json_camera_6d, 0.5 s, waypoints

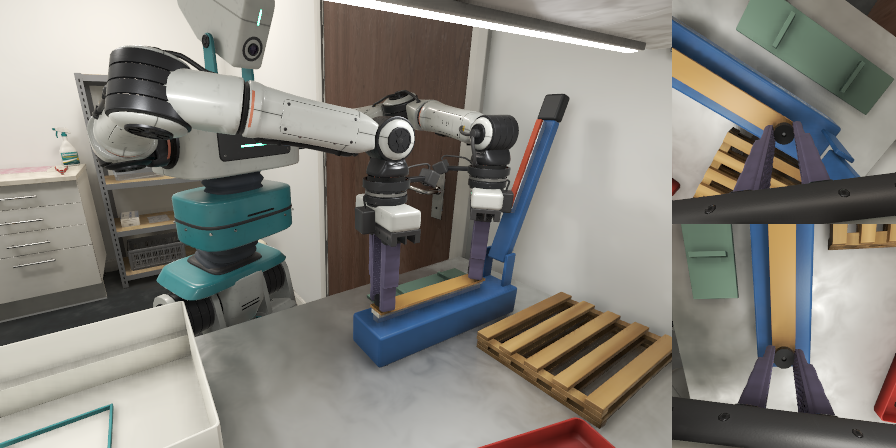R 78 123 564, 1 95 31, 33 29 -90, 25. L 275 88 664, 1 95 31, 35 -29 89, 25. Base. Camera 398, -1 -95 -31
{"right": {"position": [0.078, 0.123, 0.564], "rotation": [0.944, -0.114, 0.309, 0.329, 0.287, -0.900], "gripper": 0.025}, "left": {"position": [0.275, 0.088, 0.664], "rotation": [-0.937, -0.101, 0.335, 0.350, -0.295, 0.889], "gripper": 0.025}, "base": [0.000, 0.000, 0.000]}

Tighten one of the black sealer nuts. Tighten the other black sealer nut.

{"right": {"position": [0.077, 0.122, 0.564], "rotation": [0.991, -0.047, 0.127, 0.136, 0.304, -0.943], "gripper": 0.036}, "left": {"position": [0.275, 0.088, 0.664], "rotation": [-0.846, -0.159, 0.508, 0.532, -0.268, 0.803], "gripper": 0.036}, "base": [0.000, 0.000, 0.000]}
